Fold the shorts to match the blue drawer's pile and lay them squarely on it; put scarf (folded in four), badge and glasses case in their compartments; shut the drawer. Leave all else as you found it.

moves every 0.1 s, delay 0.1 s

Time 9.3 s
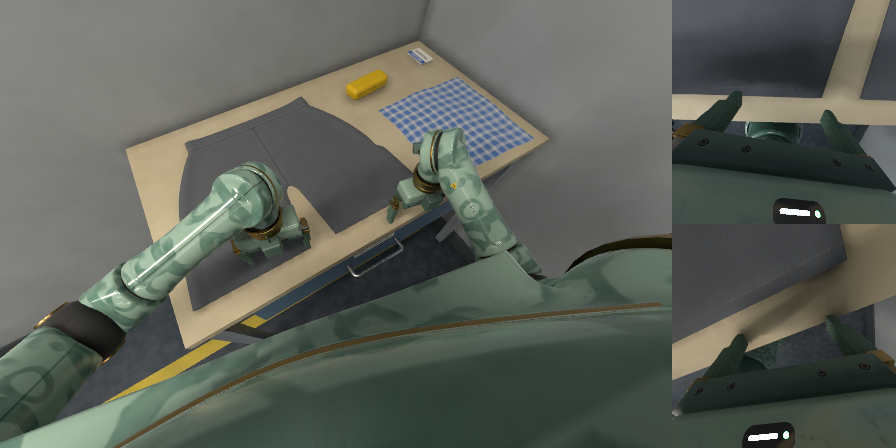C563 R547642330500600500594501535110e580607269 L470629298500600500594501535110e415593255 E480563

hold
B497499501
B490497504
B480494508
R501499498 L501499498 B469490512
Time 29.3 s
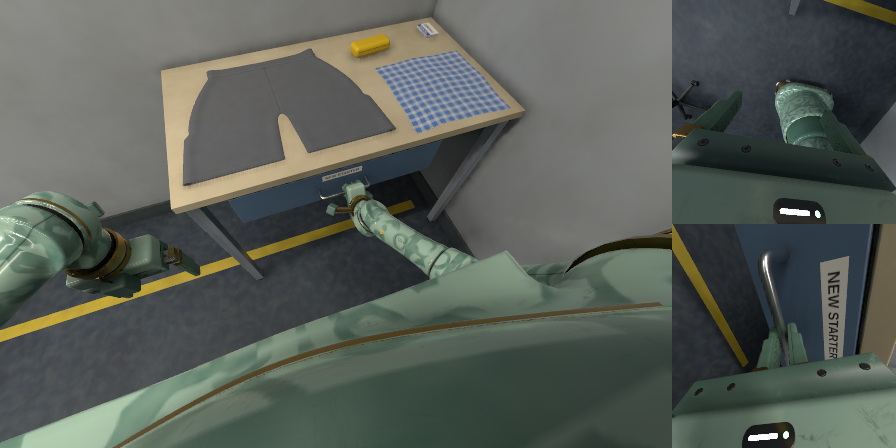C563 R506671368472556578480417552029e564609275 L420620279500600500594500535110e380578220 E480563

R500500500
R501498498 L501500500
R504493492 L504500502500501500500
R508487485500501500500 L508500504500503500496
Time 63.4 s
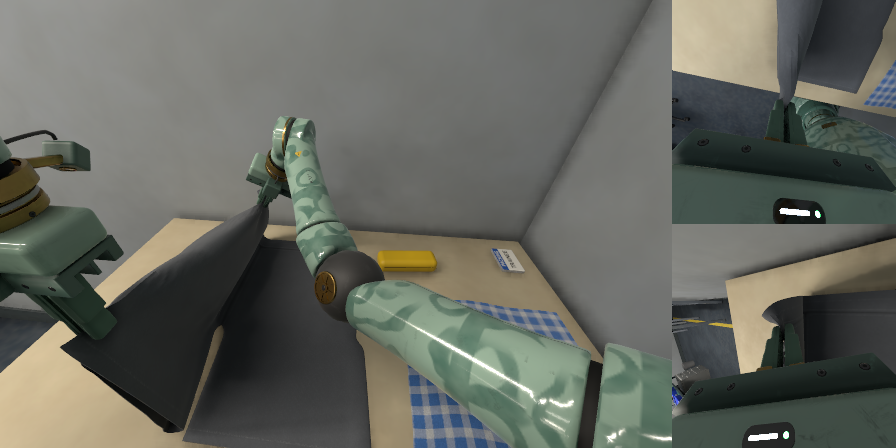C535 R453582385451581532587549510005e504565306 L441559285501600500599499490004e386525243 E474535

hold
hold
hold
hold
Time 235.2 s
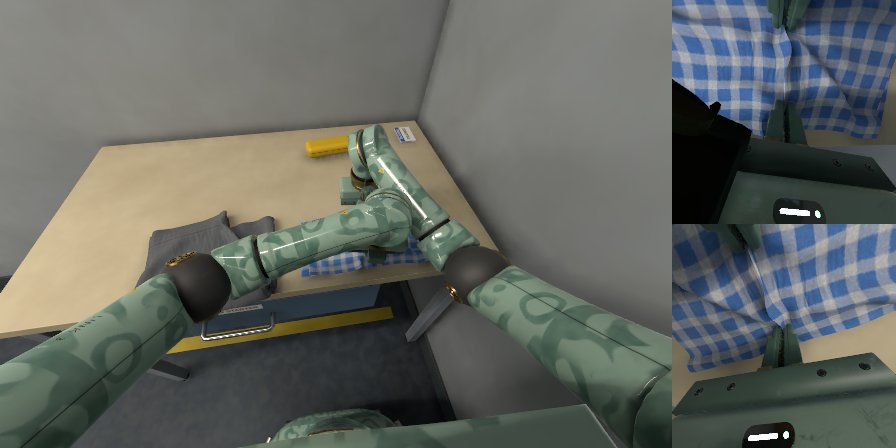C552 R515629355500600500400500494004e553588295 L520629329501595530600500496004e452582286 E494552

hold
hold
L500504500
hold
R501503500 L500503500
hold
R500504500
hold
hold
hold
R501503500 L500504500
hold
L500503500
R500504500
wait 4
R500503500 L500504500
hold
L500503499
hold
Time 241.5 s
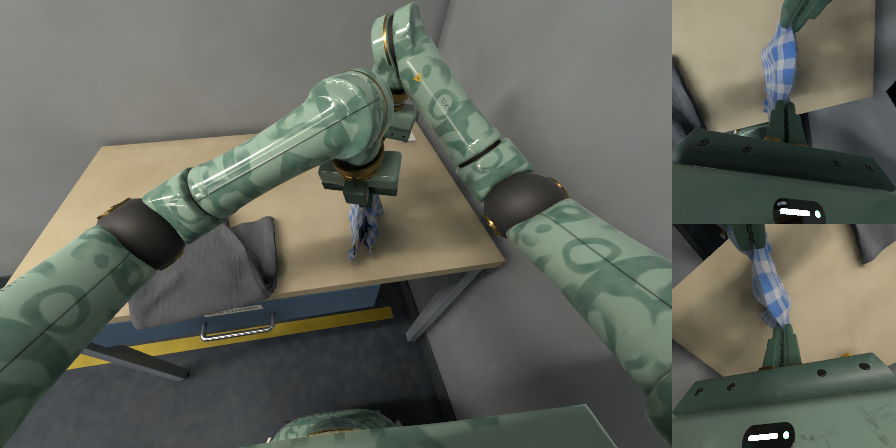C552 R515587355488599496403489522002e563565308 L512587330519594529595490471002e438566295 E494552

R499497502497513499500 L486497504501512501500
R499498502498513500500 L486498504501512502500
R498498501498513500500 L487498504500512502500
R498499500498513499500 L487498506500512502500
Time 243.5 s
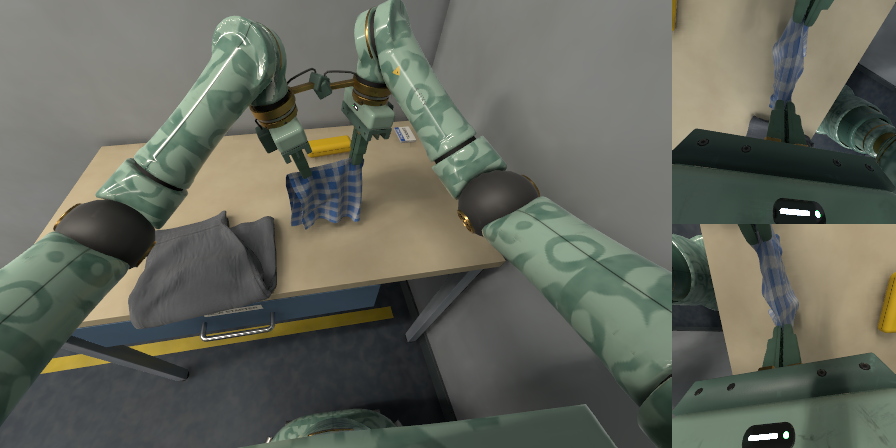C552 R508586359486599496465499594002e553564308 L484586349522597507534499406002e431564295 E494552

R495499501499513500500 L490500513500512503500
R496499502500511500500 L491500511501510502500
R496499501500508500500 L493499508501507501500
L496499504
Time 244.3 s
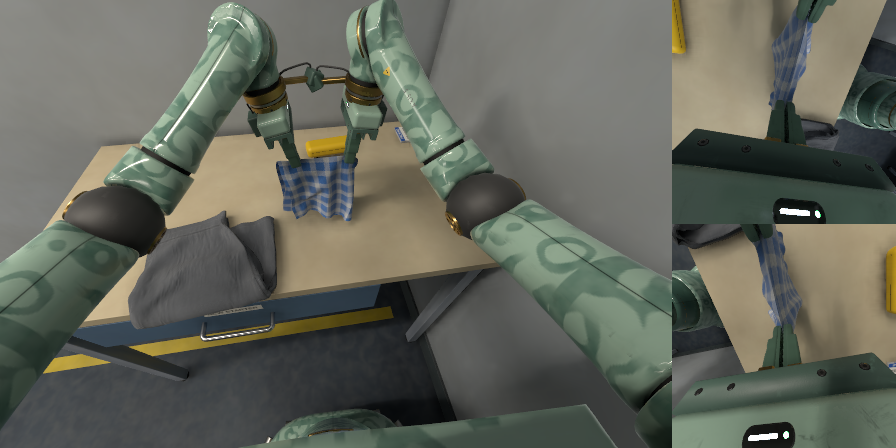C552 R505586360485599497484500599002e549565308 L479586355520598503516500401002e434561297 E494552

hold
hold
hold
hold
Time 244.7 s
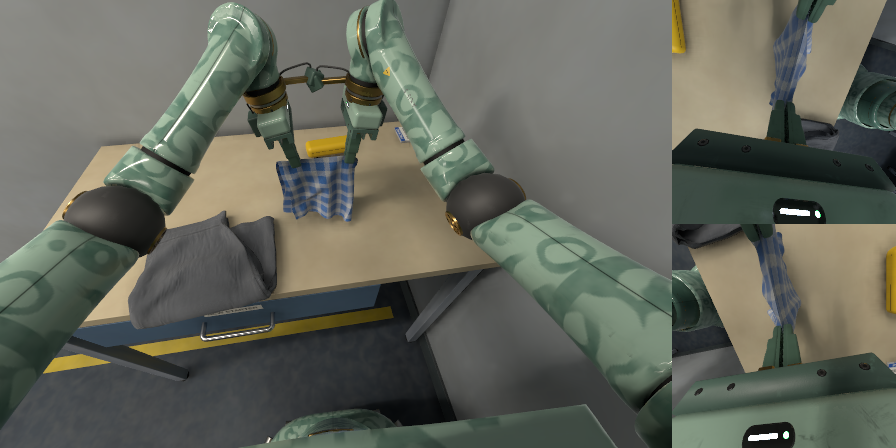C552 R505586360485599497484500599002e550565308 L479586355520598503516500401002e434561297 E494552

hold
hold
hold
hold
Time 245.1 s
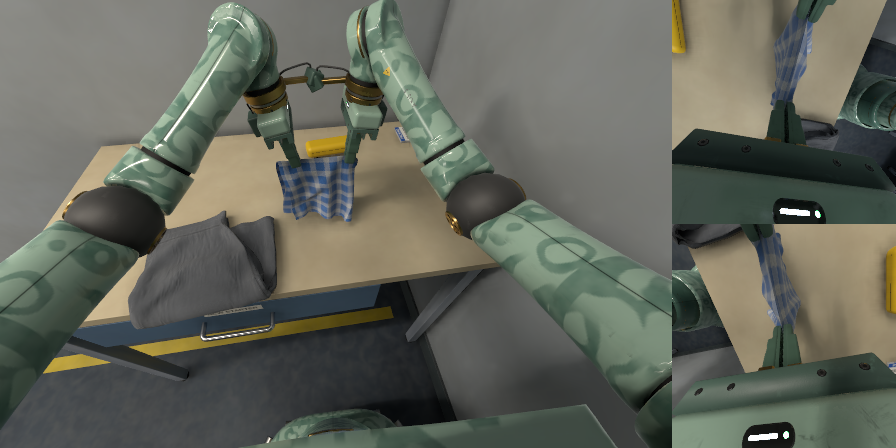C552 R505586360485599497484500599002e550565308 L479586355520598503516500401002e434561297 E494552

hold
hold
hold
R500499504501501500500 L499500504501500500500
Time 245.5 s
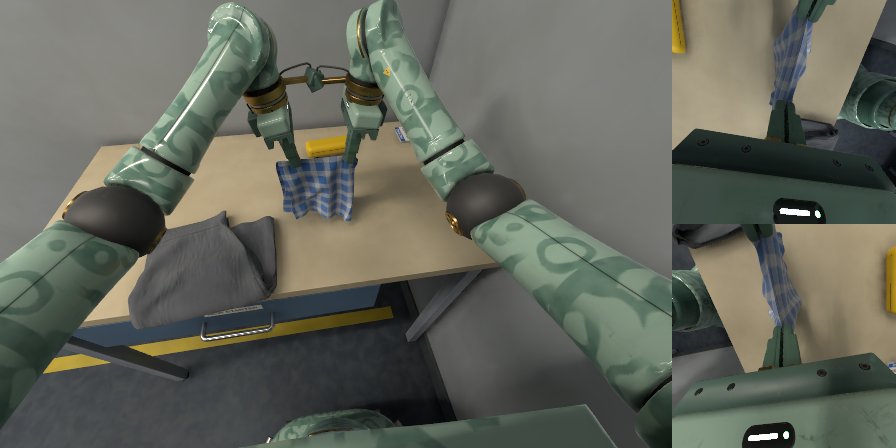C552 R505586360485599497484500599002e550565308 L479586355520598503516500401002e434561297 E494552

R499499509502501500500 L498500509502500500500
R499499514503500500500 L498499514503500501500
R498499517504500500500 L497499517503500501500
R498500519504500500500 L497499519504500501500
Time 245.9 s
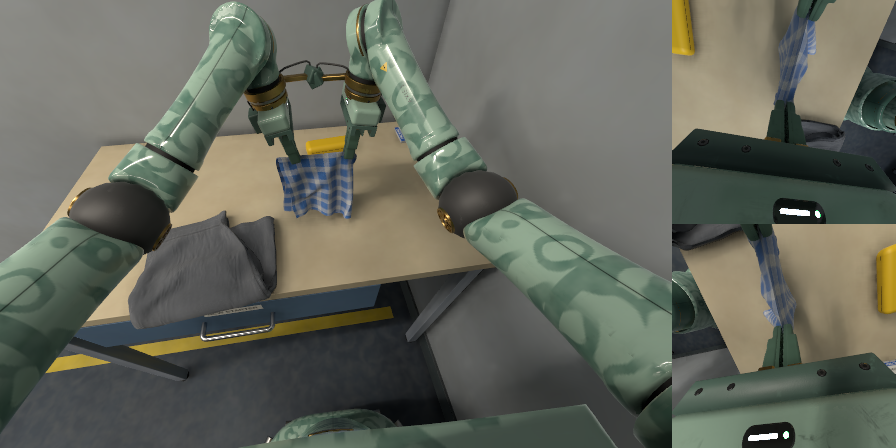C552 R505585365485599501484497599002e545563308 L478586361519598506516503401002e437558298 E494552

R498501519504500500500 L497501518505500501500
R498503516505500500500 L497503516505500501500
R499505512506501500500 L498504512505500501500
R500508505505501500500 L499507505505500501500
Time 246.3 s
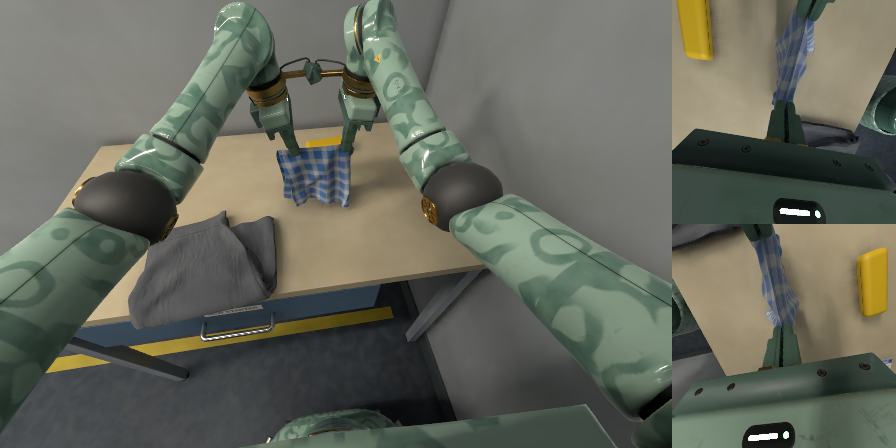C552 R504587372484599507484491598002e539560307 L477587368518598512516509402002e440556298 E494552

R501509498504500501500e506517495 L500509498505500501500
R502510491504500501500 L500510491504500501500
R503510487504500500500 L501510487503500501500
R503509484503500500500 L501509485502500501500
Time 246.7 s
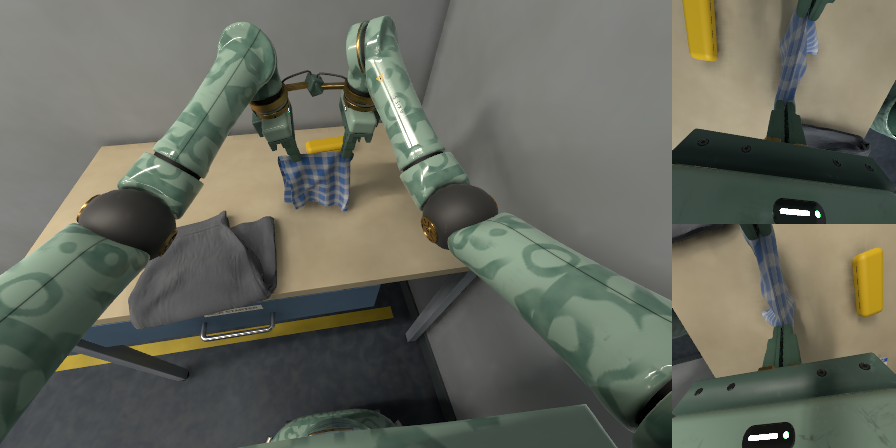C552 R504591370483598513485484598002e542570304 L477592365517597518516515402002e436564296 E494552

R503508483502500500500 L502508483502500500500
R503507482 L502507482502500500500
R503506482502500500500 L502506482502500501500e494518491
R503506482502500500500 L502506483502500501500
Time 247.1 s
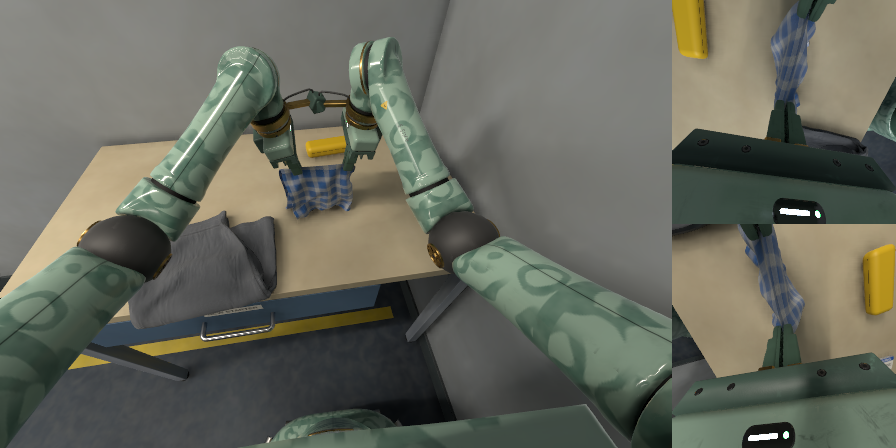C552 R505595363483597516485481597002e546579300 L479595358517596521516519403002e432572292 E494552

R503507482502500500500 L502507483502500501500
R503508483503500500500 L502507483503500501500
R503508483504500500500 L501508484504500501500
R503508483504500500500 L502508484504500501500
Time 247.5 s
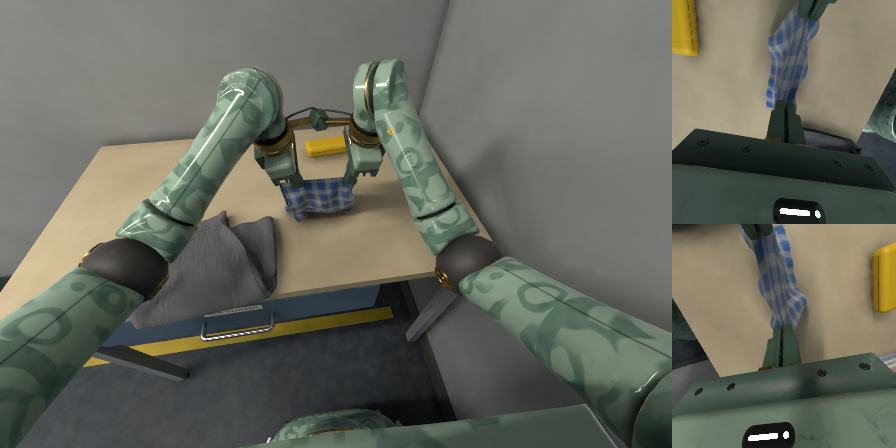C552 R506598356482596521485476596002e550587295 L480598351516595526516524404002e429579288 E494552

R503509484504500501500 L502508485504500501500
R503509485504500501500e509516486 L502509485504500501500
R503509485504500500500e509515486 L501509485504500501500
R503510485504500500500 L501510485505500501500
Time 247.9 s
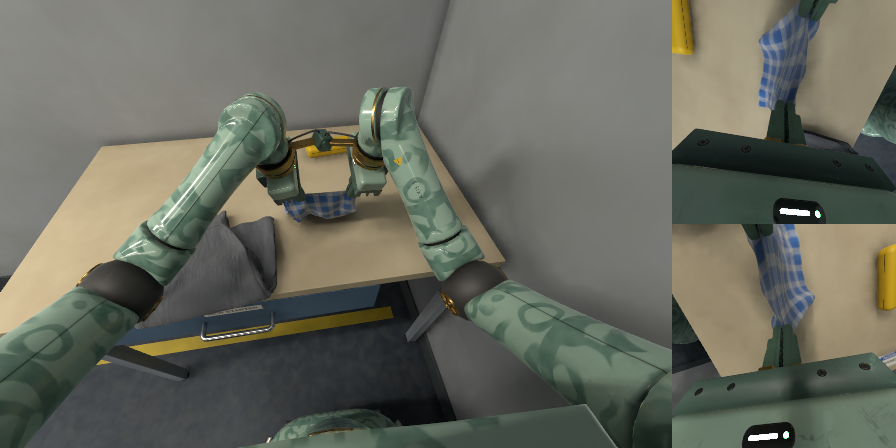C552 R507602349481594527485470594002e553594289 L481602345515594532515530406002e426585283 E494552

R503511485505500500500 L502510486505500501500
R503511486505500500500 L501510486505500501500
R502511486505500501500 L501511486505500502500
R502511486505500501500 L501511487505500502500
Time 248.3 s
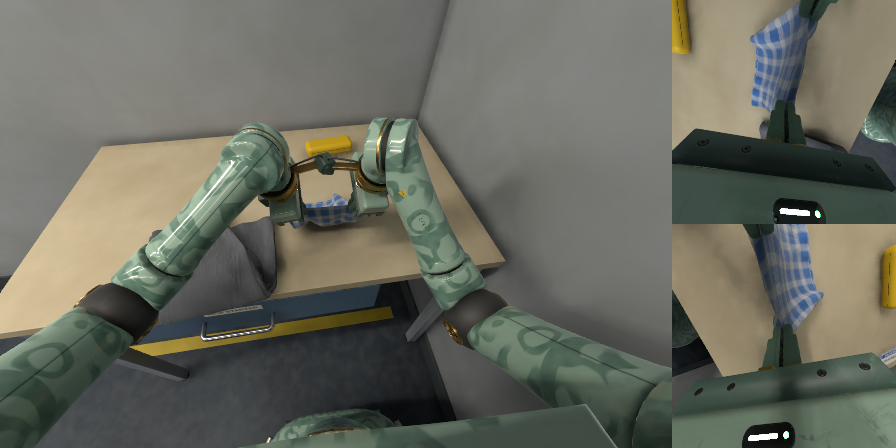C552 R508607343479592534485463592002e554601280 L482607339514591539515537408002e424590278 E494552

R503511486506500500500 L502511487506500501500
R503511486506500500500 L502511487506499501500
R502510486505500500500 L501511486505499501500
R502511486505500500500 L501511486505500501500
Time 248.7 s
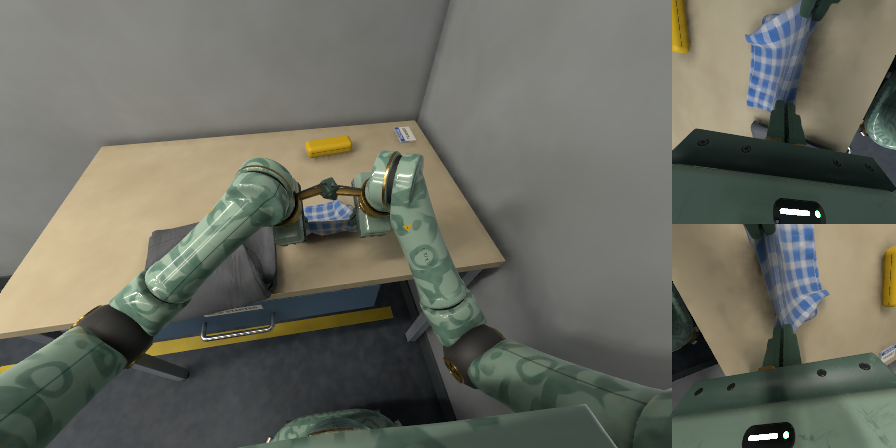C552 R509611338478589541486456588002e553608268 L483611333513588546515544412002e422595272 E494552

R503511487506500501500 L501511487506500501500
R503511487506501501500e500511470 L501511487506500502500
R502511487506501500500 L502512487505500502500
R502512487506500500500 L501512488506500501500
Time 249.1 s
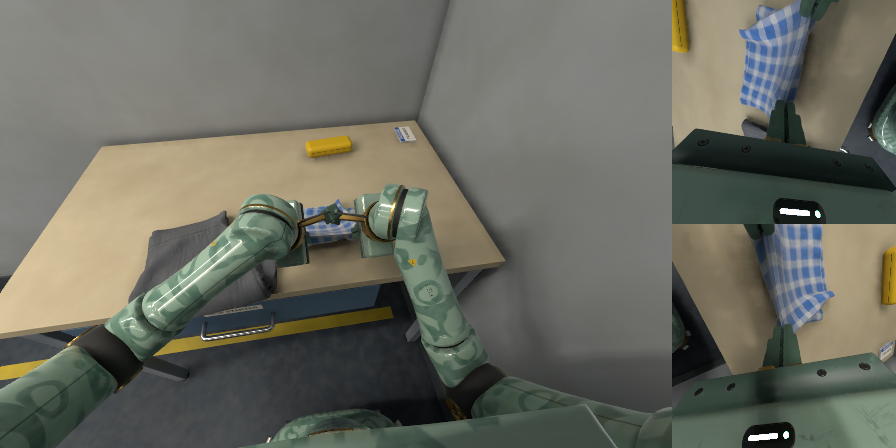C552 R510616332478585549487448584002e552613256 L484616328512584553514552415002e420599266 E494552

R502512487506500501500 L501512488506500501500
R503511487506500501500 L501511487506500502500
R503511487505500500500 L502511487506500502500
R503510486505500500500 L502510486506500501500
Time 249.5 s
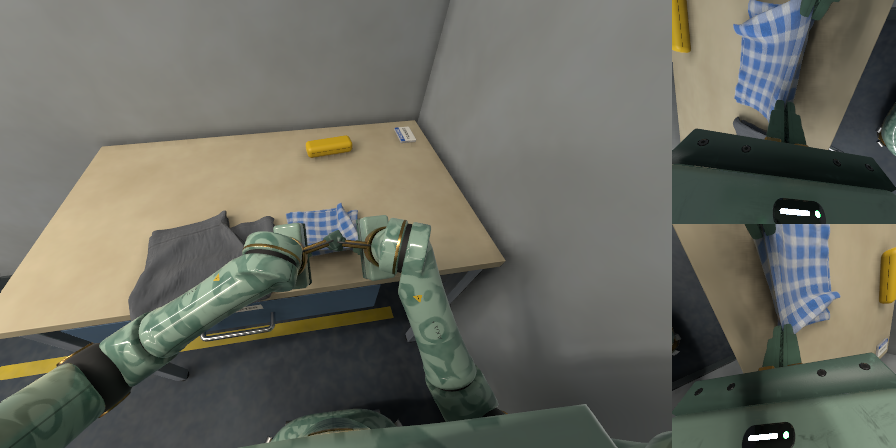C552 R511621327476580555487441580002e553615242 L484621322511579560513559420002e417602260 E494552

R502509486506500501500 L501509486505500501500
R502506487505500501500 L501507488504500501500
R502504490503500500500 L501505491503499501500
R501502495502500500500 L500502495
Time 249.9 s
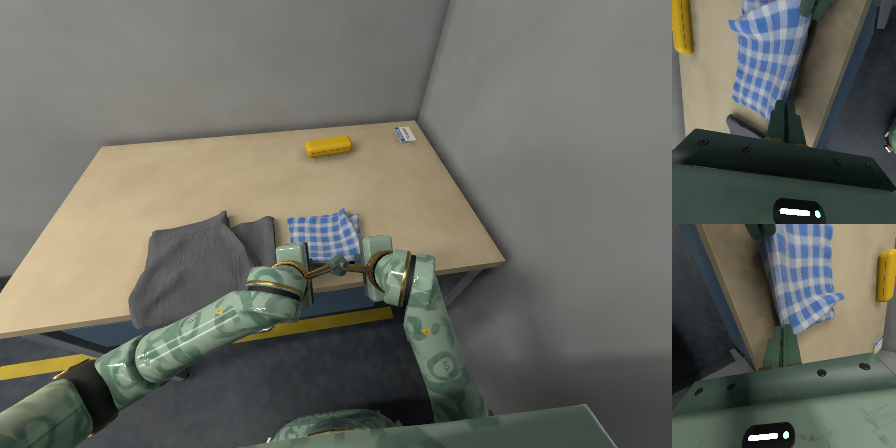C552 R512624322475576560488436576002e554615231 L485624317510575565512564424002e416604255 E494552

L500501498501500500500
L500500500
hold
R500500499500500500514 L499499500500500500513
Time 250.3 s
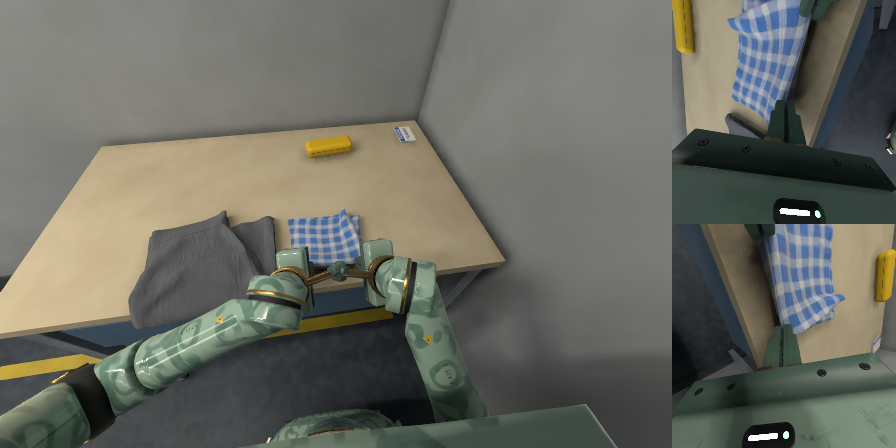C552 R512624321475575561488435575002e554615229 L485625317510575566512565425002e415604255 E494552

L499500500
L500500500
R500500500
R500500500500500500508 L501499500500500500509
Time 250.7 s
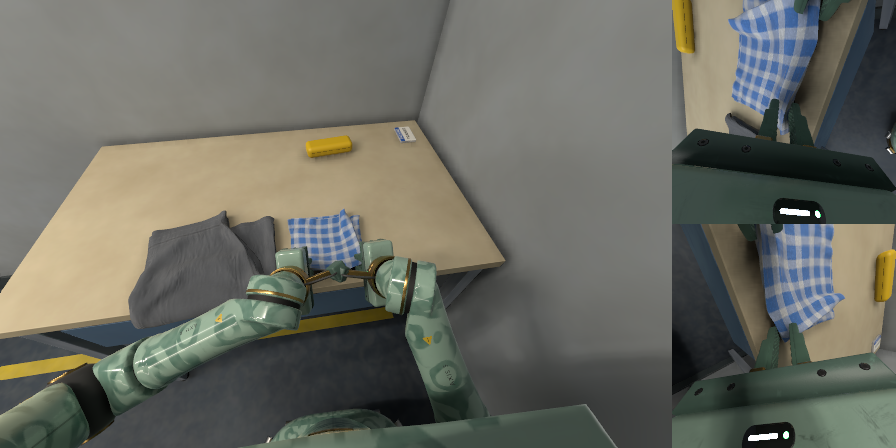C552 R512625321475575561488435575016e554615229 L485625317510575566512565425015e415604255 E494552

R500500499 L500499498
R501499496 L500499496
R501497492 L501498493
R501494490500500500504 L502495490500500501504
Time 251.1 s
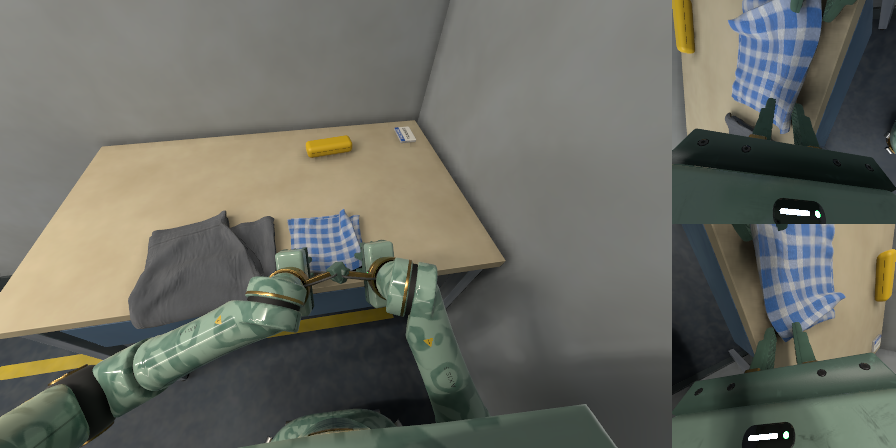C552 R512624319475575561488435575024e555615228 L485624315510575566512565425024e415605254 E494552

R502490489 L502490488
R502486489499500500500e504500501 L502486488499500500500
R502481490496500499500 L502481490496500499500
R502477493493500498500 L502478492494500499500
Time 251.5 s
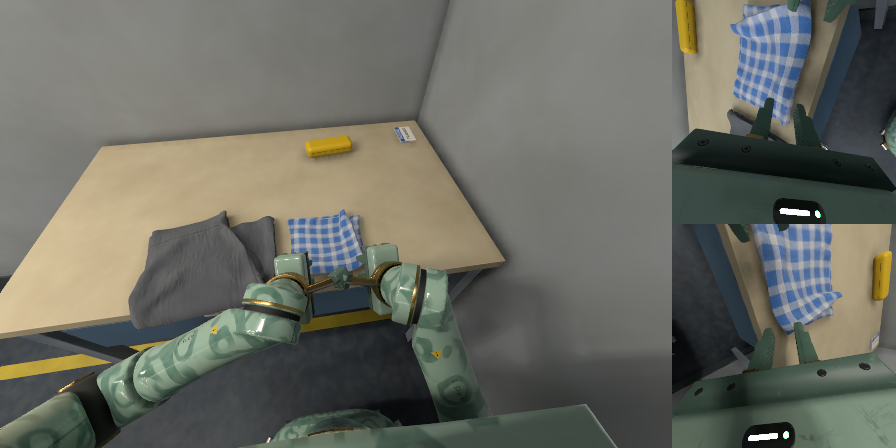C552 R513619315476577559488437577028e555615229 L486618311510576564512563423028e419607252 E494552

R501475495491500498500 L501475495491499499500
R500474497490500499503 L501474496489499499500
R499477500490500499500 L501478499490500499500
R499481502491500499500 L500483500492500499500
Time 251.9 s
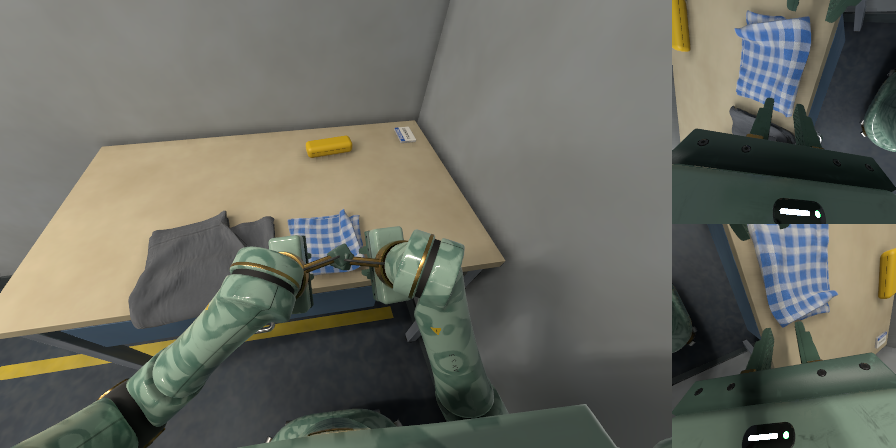C552 R513608313478584549486448584031e555615247 L486608309512584553513552415028e434610251 E494552

R499488502 L500490501
hold
L499499499500499500500
hold
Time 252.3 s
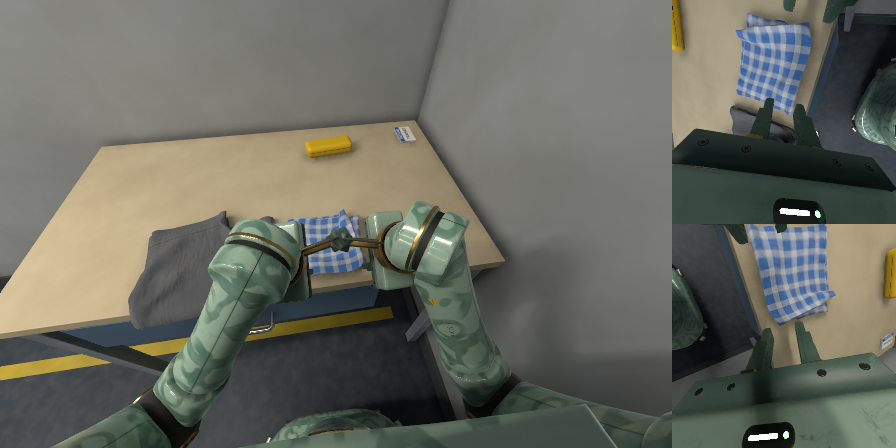C552 R513605314478587545486452586031e559613256 L486605309512586550514548414028e441611250 E494552

L500500500500500500500
L501500500
hold
hold
R501500506500504502500 L498499505499500499504
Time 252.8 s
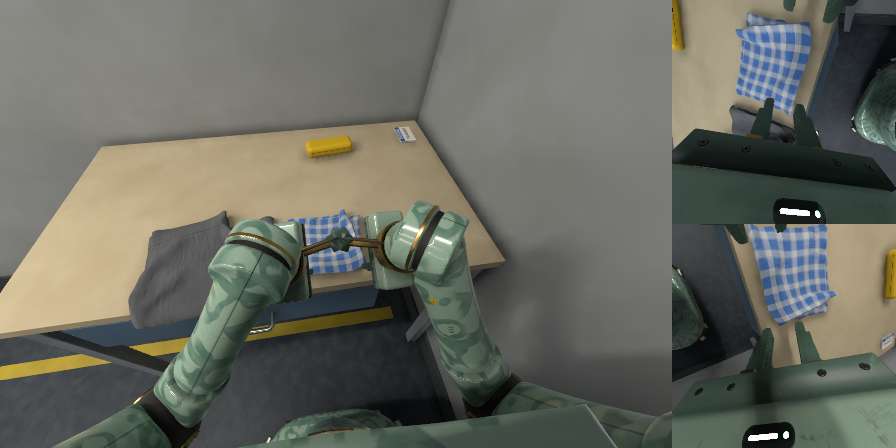C552 R513605314478587545486452586031e559613256 L486606309512586550514548414028e441611250 E494552

R502500513499508504505 L495499511498500498509
R502499520499511506500 L492498517498499496500
R504498526500513507504 L490498521497499496504
R504499527500515508500e475497499 L489498522497499496500
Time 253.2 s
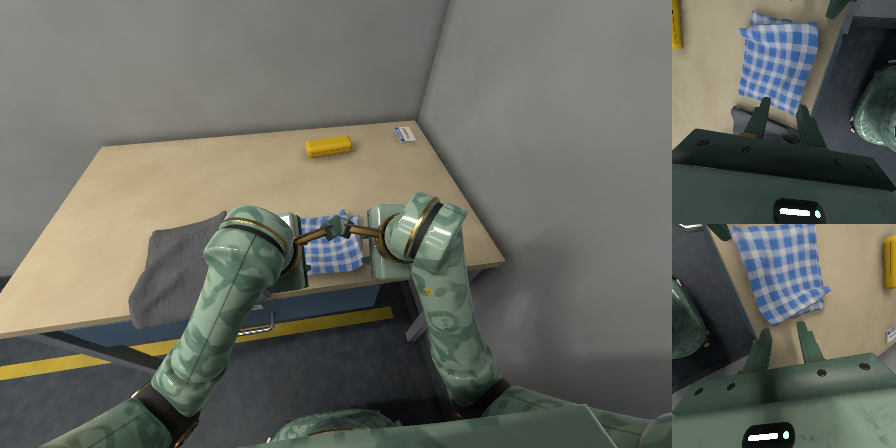C552 R514605321478586546500452588040e550613255 L484605315515587548517545412042e439609255 E494552

R504499527500515508504e483496504 L490497522497499495505
R504499527500515508500e490496509 L490497522497499495500
R504499528500515508503e494496511 L490497522497499495504
R505499528500515508500e496495512 L490498521497499495500
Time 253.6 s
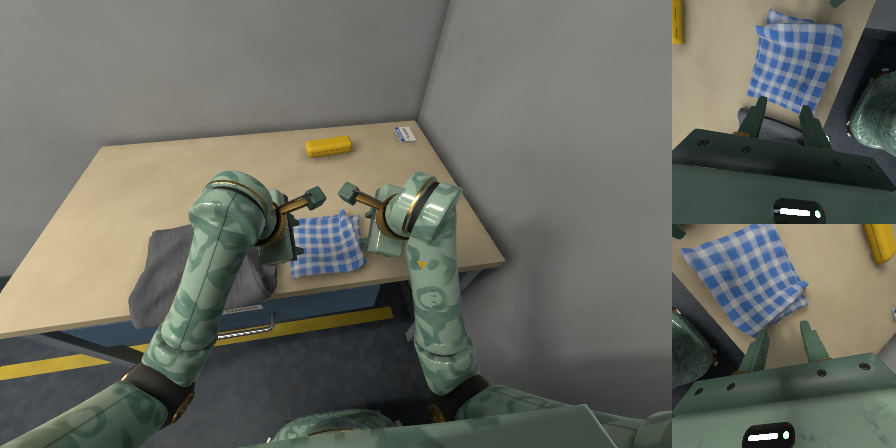C552 R515605332478584550525455586047e544611258 L480604325520588543521539410051e436606260 E494552

R504499527500515508504e495495512 L489498522498499496505
R504498527500515508500e491494511 L489498522498500496500
R504498528500515508504e491494512 L489498522497500496505
R505499527500515508500e496494513 L490498522497499495500
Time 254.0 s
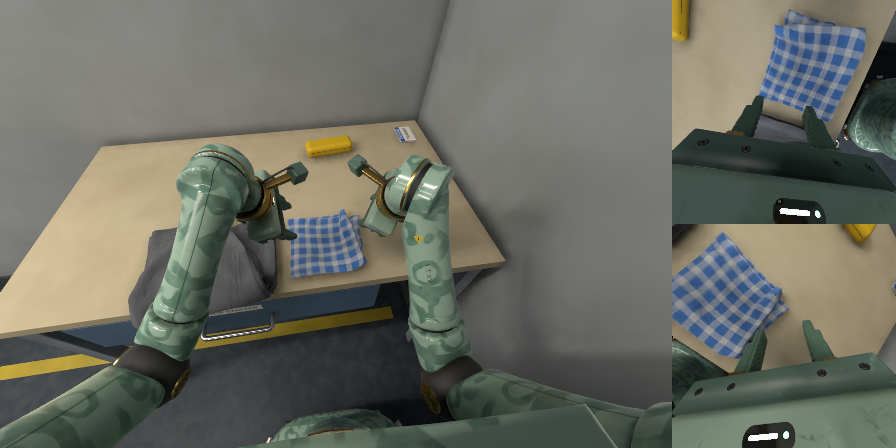C552 R517605344480582554548460578055e541608263 L475604334526588539523534409061e434602266 E494552

R505500527500515508504e499494513 L491499521497499495504
R505501527500515508500e500493513 L491500521497499496500
R504502527500515508504e499493513 L490501522497499496505
R505503527500515508500e495493512 L490502522498499496500
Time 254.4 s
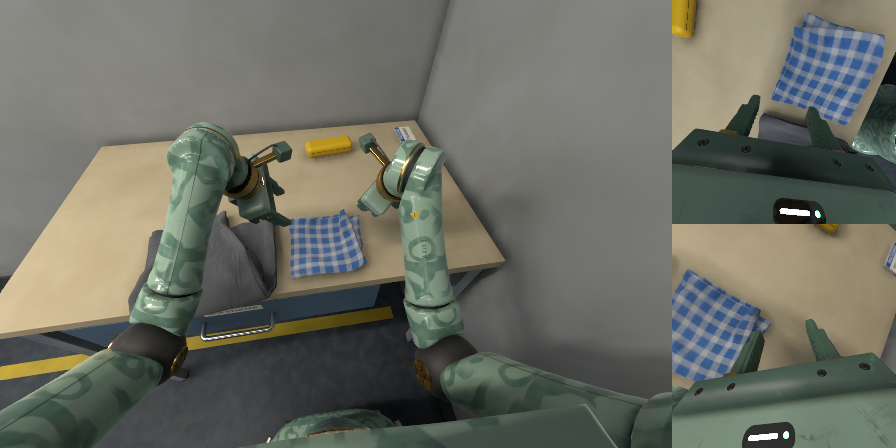C552 R519606356483580557568468566063e541605270 L471604344531589535527527407069e433598271 E494552

R504504527500515508503e495492512 L490502522498499495504
R504504527500515508500e499492513 L490502522497499495500
R505504527500514507504e501492514 L490502521497499496505
R506504528500515508500e496490514 L490503521497499496500
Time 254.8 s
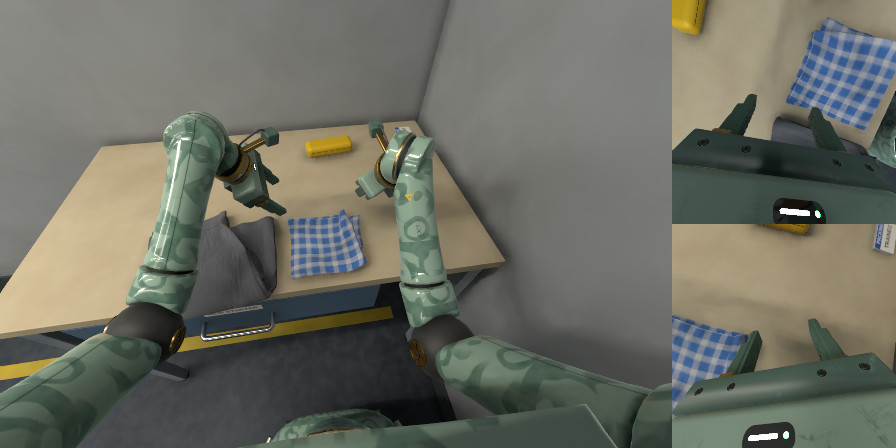C552 R520608368487579560584478549070e540601276 L467605354537588531529521407078e432593277 E494552

R505504527500515508504e491489513 L490503522497499496504
R505504526500515508500e490487513 L490502522498499496500
R505505527500515508504e491486514 L490502521498499496505
R505504527500515507500e493485515 L490502521497499496500
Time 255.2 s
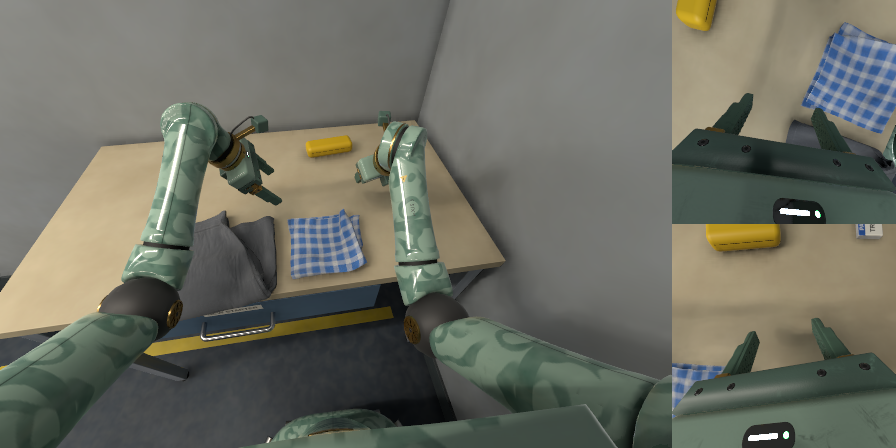C552 R522610380490578561595489529078e536596282 L462607363542587527532514406087e432587282 E494552

R504504525500514507500 L490503521497499496500
R503503521500512506500 L492502518498499496500
R503502516500509505500 L494501513499499497500
R502500508501505503500 L497500506
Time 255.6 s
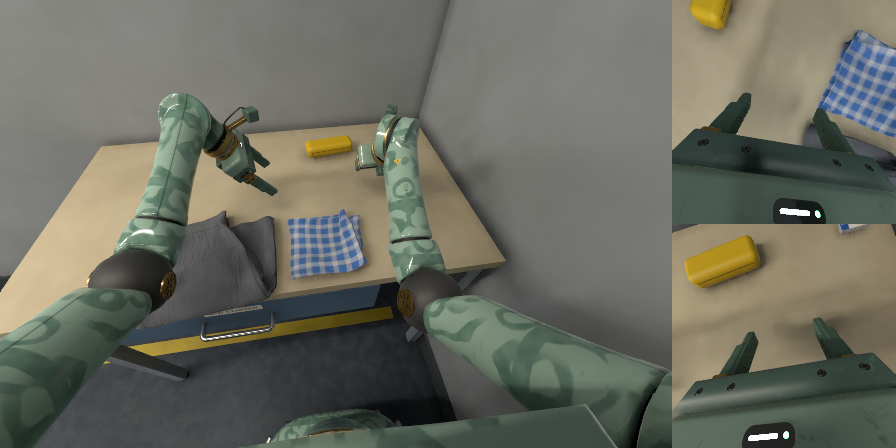C552 R524612390495578562599499510078e534589288 L458608371547585524533508406087e431578288 E494552

R501499502501502501503 L499500502500499500503
R500500499500500500500
hold
L500499499
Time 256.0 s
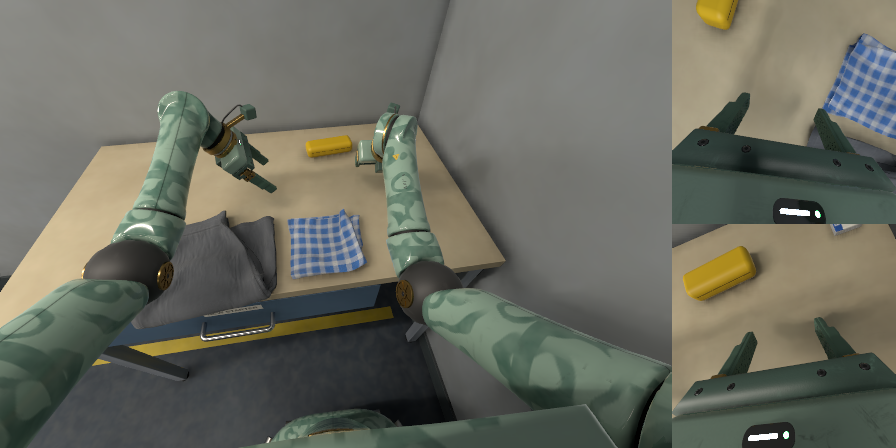C552 R524612392495578563600500508081e534589288 L458608373547585524534508406090e431578289 E494552

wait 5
L500499499
hold
hold
hold
B501500500
B503499499
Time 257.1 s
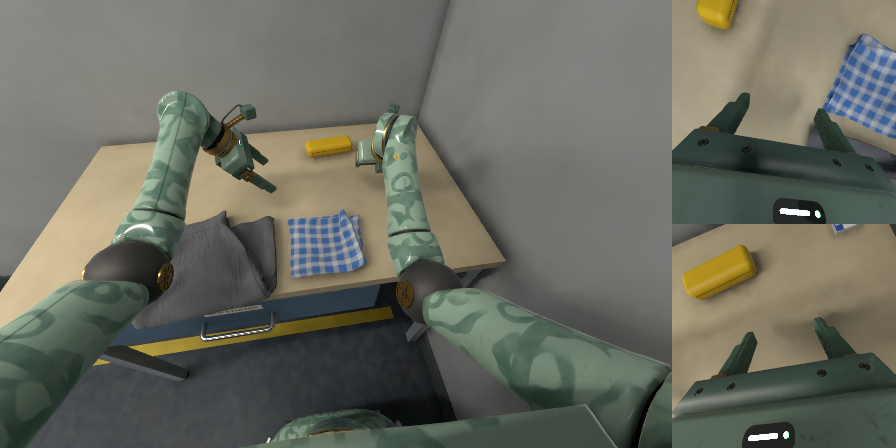C552 R524612392495578563600500508081e534589288 L458608372547585524534508406090e431578289 E494552

B506498498
B508497498
B510496498
B512496497
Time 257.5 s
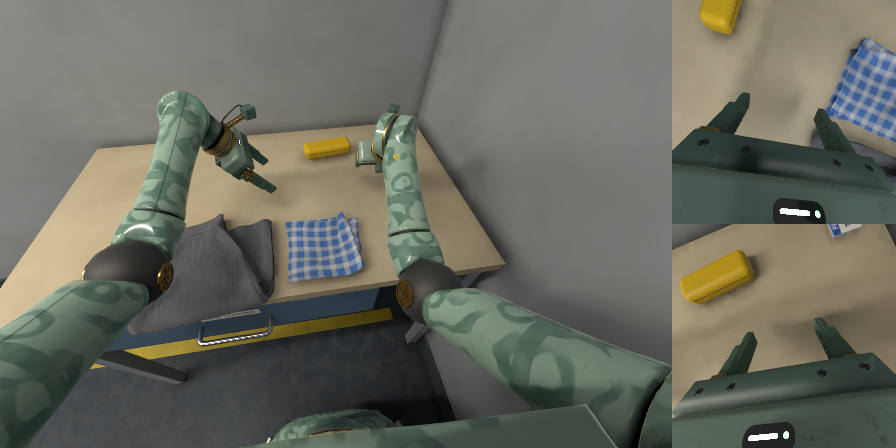C552 R524612392495578562600500508081e534589288 L458608372547585524534508406090e431578288 E494552

B514495496
B516494495
B518494495
B520494495
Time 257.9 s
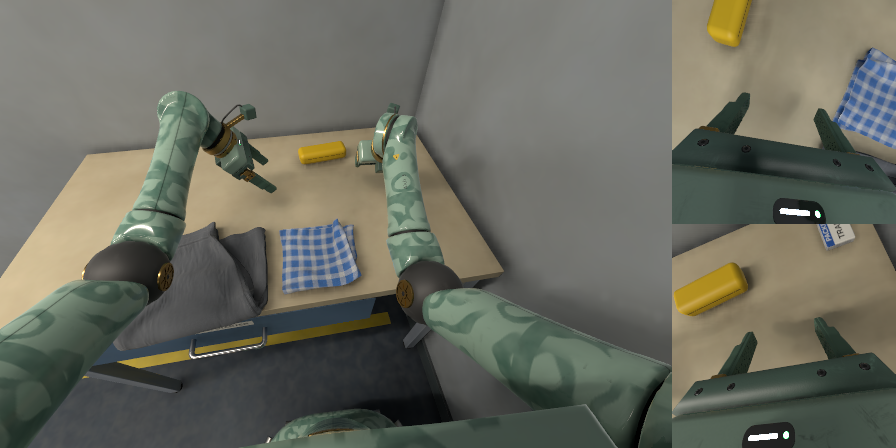C552 R524612392495578563600500508081e534589288 L458608372547585524534508406090e431578289 E494552

B520493494
B521492494
B522492494
B523492494
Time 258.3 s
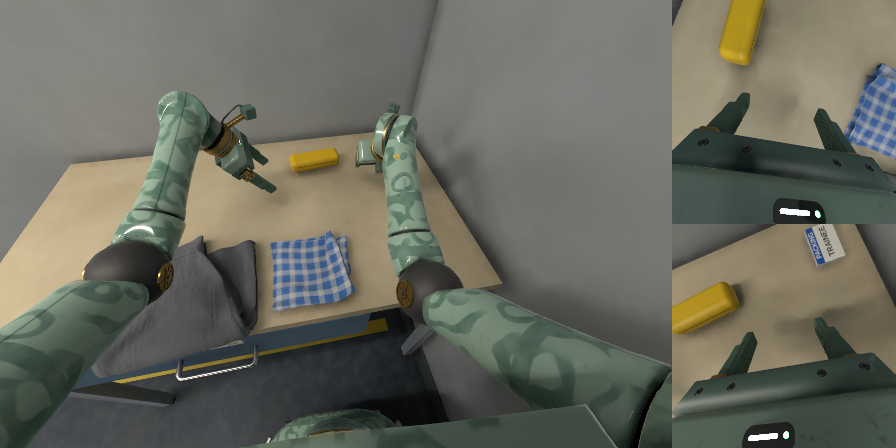C552 R524612392495578563600500508081e534589288 L458608372547585524534508406090e431578289 E494552

B523492494
B523492494
B522492493
B522492493
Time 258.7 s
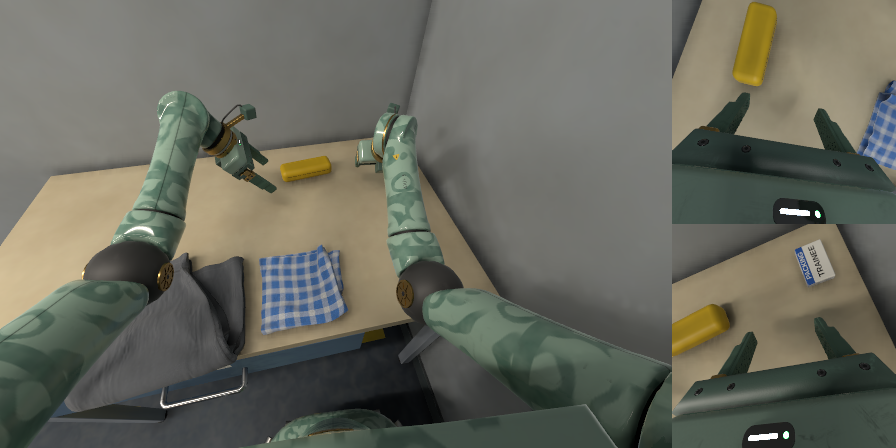C552 R524612392495578562600500508081e534589288 L458608372547585524534508406090e431578288 E494552

B521493494
B520493495
B519493495
B518494495
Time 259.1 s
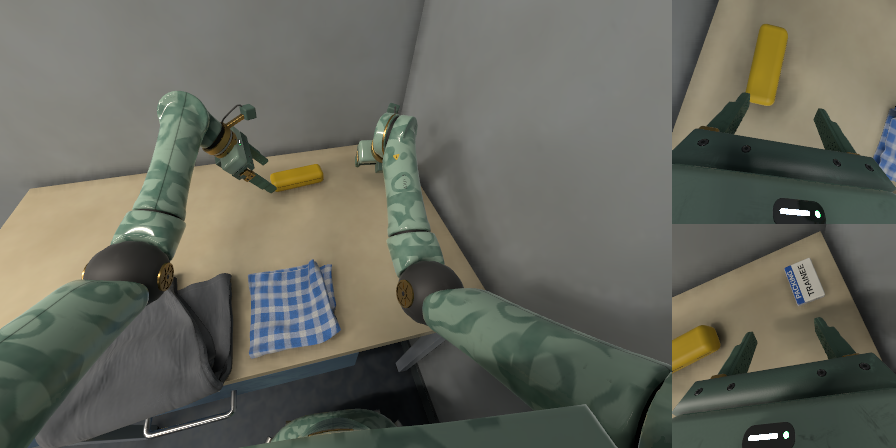C552 R524612392495578562600500508081e534589288 L458608372547585524534508406090e431578288 E494552

B517494495
B515495496
B512496497
B510497497
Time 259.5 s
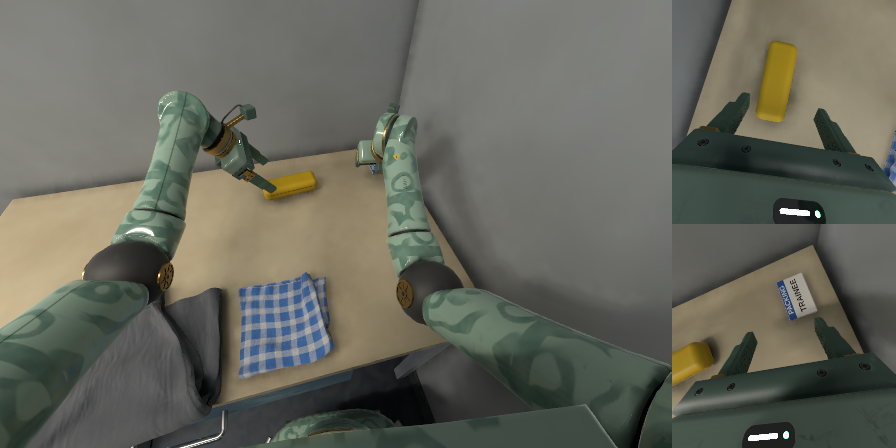C552 R524612392495578562600500508081e534589288 L458608372547585524534508406090e431578288 E494552

B508497498
B506498498
B504498499
hold
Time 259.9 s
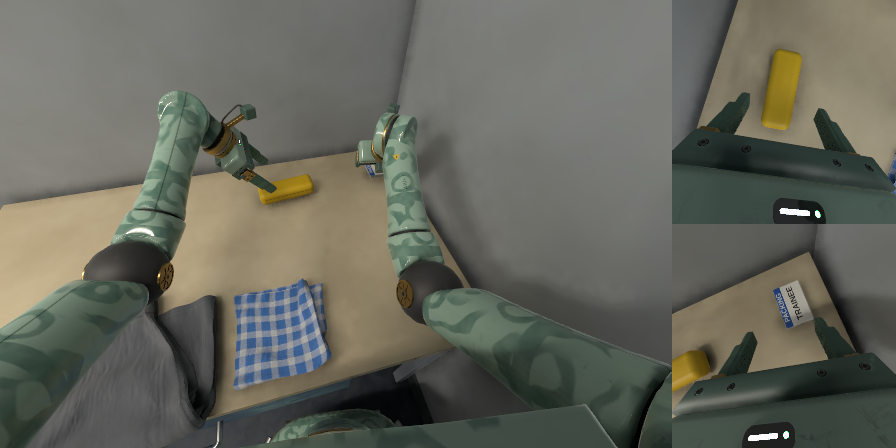C552 R524612392495578562600500508081e534589288 L458608372547585524534508406090e431578288 E494552

hold
hold
R501501503500499500500 L502503501
R503504507 L505507503
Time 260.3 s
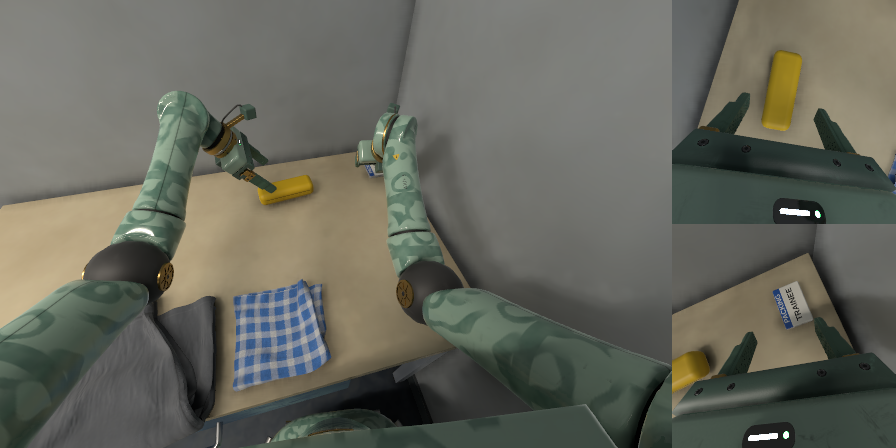C552 R524612392495578562600500508081e534589289 L458609373547585524534508406090e431578289 E494552

R505507511501498500500 L507510505
R506508513502497500500 L509513505
R506509513501497500500 L509515505
R505509513501497500500 L509515505500500501497
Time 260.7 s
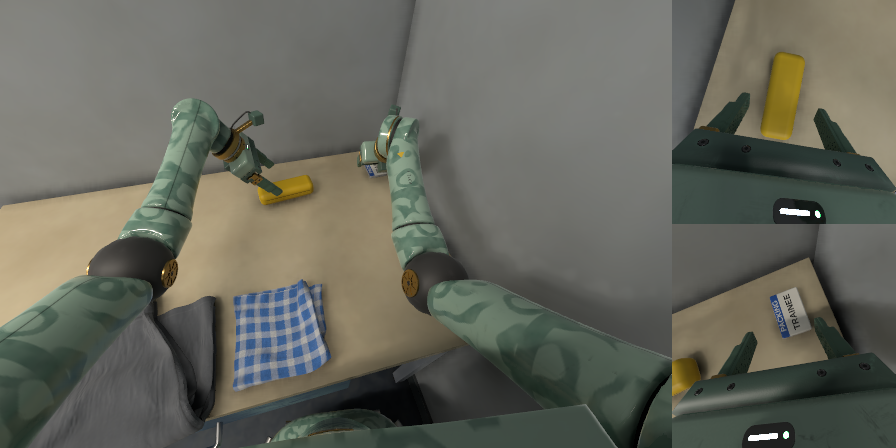C552 R526616398492577563599500512081e537586292 L461614375547585524534508406090e433576290 E494552

R504510513501497500500 L508514504
R503511512501498500500 L509515503
R501513510 L509516502
R500513509 L508516502
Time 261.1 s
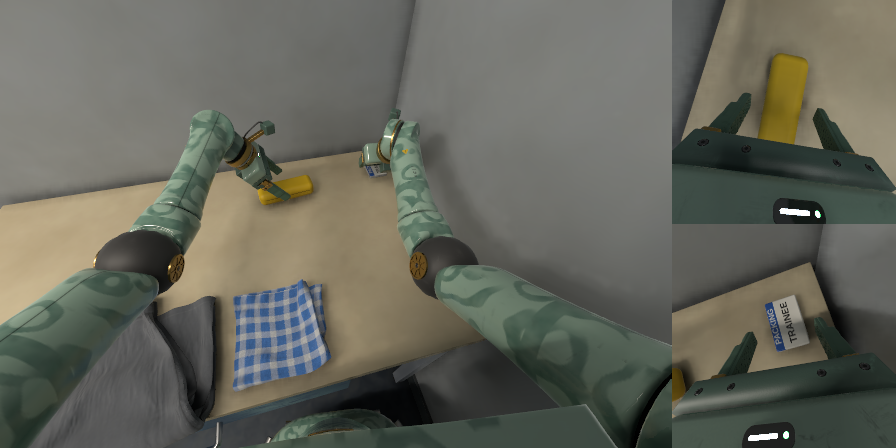C552 R527621403491577563599500515081e539582296 L465621376547585524534508406087e436574291 E494552

R500512508 L506513501
R501509505 L505509501
R500504502 L503504500
hold
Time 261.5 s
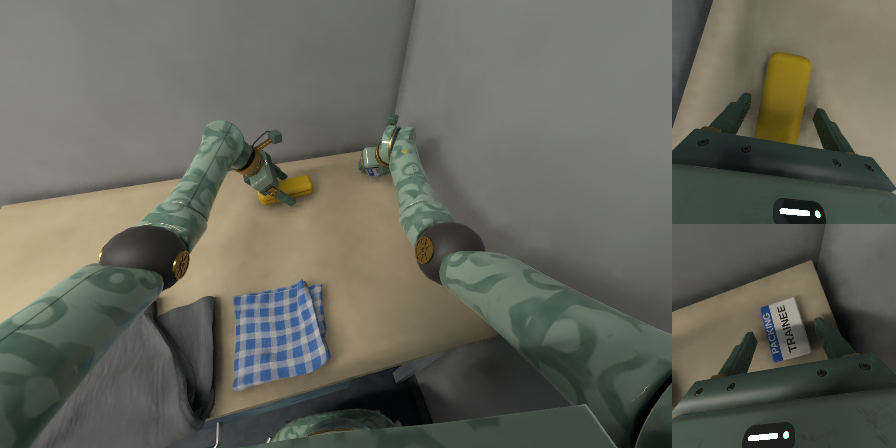C552 R527626406491577564599500515081e541579299 L467625377547585524534508406087e438573292 E494552

hold
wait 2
R500500500
R500501500
R500502500e496498500
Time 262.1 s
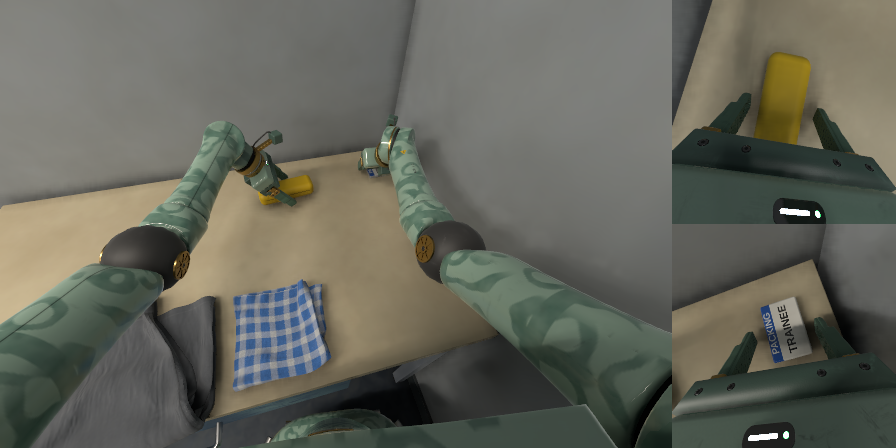C552 R527626406491577564599500515081e541579299 L467625377547585524534508406087e438573292 E494552

R500502500e494498500
R500502499e497498500
R500501499
R500501499
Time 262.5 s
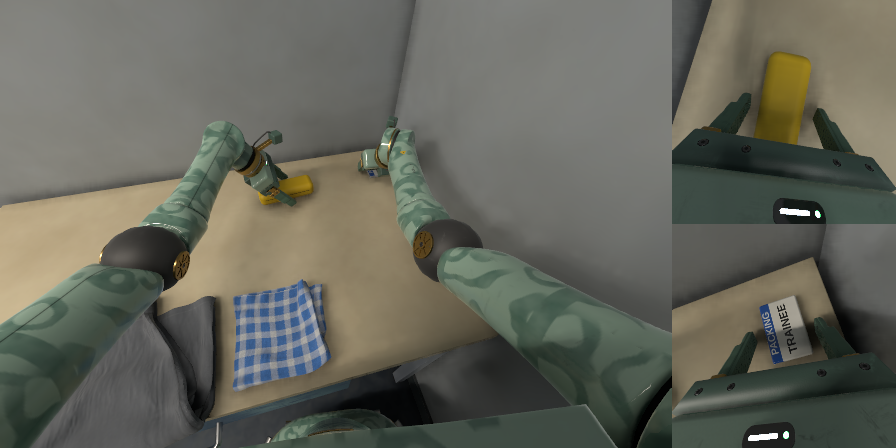C552 R527627406491577564599500515081e539578299 L467625377547585524534508406087e438573292 E494552

R500502500
R500502500
R500499499
hold
